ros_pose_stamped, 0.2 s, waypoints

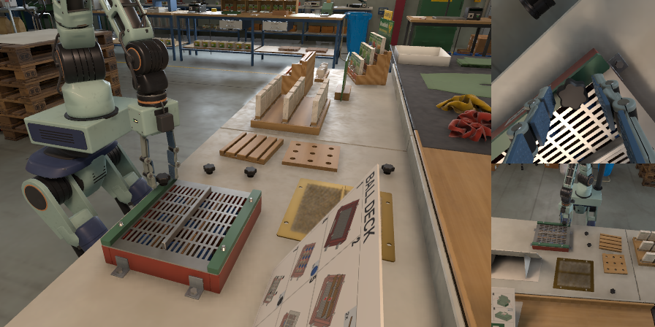R 342 -143 90, 0 0 -100, 43 90 0, 50. Base. Camera 767 -768 500, -28 84 -46, 95 32 0
pose: {position: {x: 0.3424, y: -0.1428, z: 0.0899}, orientation: {x: 0.219, y: 0.976, z: 0.002, w: 0.001}}
gripper: {position: 0.0498}
base: {forward: 0.0000, left: 0.0000, turn_left: 0.000}

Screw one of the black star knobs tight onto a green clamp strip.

pose: {position: {x: 0.3424, y: -0.1428, z: 0.0899}, orientation: {x: 0.219, y: 0.976, z: 0.002, w: 0.005}}
gripper: {position: 0.0098}
